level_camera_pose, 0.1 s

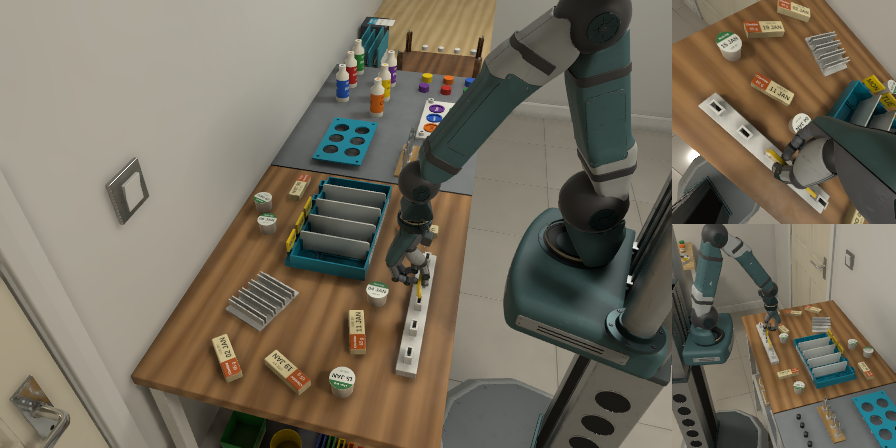R 169 773 713, 58 80 -16, -77 60 21, 0, tips 17 46 122, 18 60 108, 6 44 74. Base. Camera 866, -1 65 76, 100 1 0
R542693428558580484423560521000t500500500i500500500m500500500 B500500500

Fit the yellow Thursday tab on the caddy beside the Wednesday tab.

R541683430558580484423560521000t503509496i500497500
